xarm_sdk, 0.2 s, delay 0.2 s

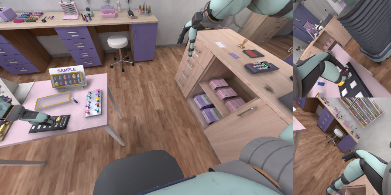R 500 -266 323, 0 0 -100, 100 0 0, 81, tips 13 -10 103, 18 89 104, 3 90 105. L 413 381 40, 0 0 -100, 7 100 0, 2, tips 13 -28 104, 13 -48 106, 6 -37 58. Base. Camera 151 -18 527, 55 -16 -82, -23 -97 4
right.set_servo_cartesian([499.7, -266.4, 322.7, -179.8, 0.0, 90.0])
right.set_gripper_position(850)
right.move_thumb(12.6, -10.3, 103.3)
right.move_index(17.8, 89.0, 104.3)
right.move_middle(3.4, 89.6, 105.3)
left.set_servo_cartesian([413.0, 380.9, 40.5, 179.9, 0.2, 176.0])
left.set_gripper_position(17)
left.move_thumb(12.8, -28.3, 104.1)
left.move_index(13.2, -48.5, 105.8)
left.move_middle(5.6, -36.7, 57.6)
base.move(0.0, 0.0, 0.0)

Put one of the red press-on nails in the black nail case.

right.set_servo_cartesian([499.8, -266.2, 322.6, -179.8, -0.1, 90.0])
left.set_servo_cartesian([413.8, 381.8, 23.1, 179.8, -0.3, 175.4])
left.set_gripper_position(0)
left.move_thumb(13.7, -31.8, 103.3)
left.move_index(13.9, -44.4, 104.4)
left.move_middle(5.5, -36.7, 58.3)
base.move(0.0, 0.1, 0.0)
